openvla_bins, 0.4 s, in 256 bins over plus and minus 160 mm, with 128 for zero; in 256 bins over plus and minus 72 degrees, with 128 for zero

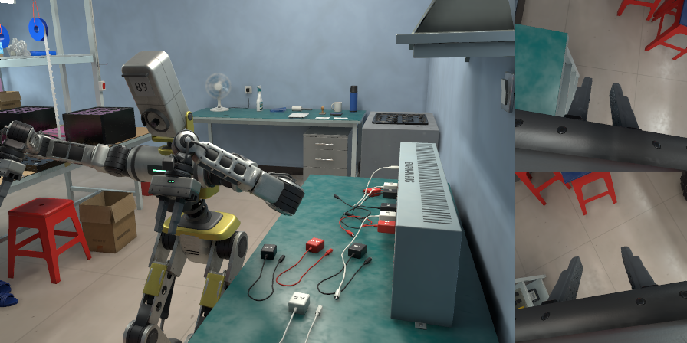R -755 81 1266, -27 94 -21, -84 -12 53, 54. L -213 132 1033, -18 95 -26, -93 -7 36, 26. Base. Camera 605, -3 -96 -27

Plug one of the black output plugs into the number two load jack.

128 128 127 128 128 128 125 129 128 128 128 128 128 60 125 128 127
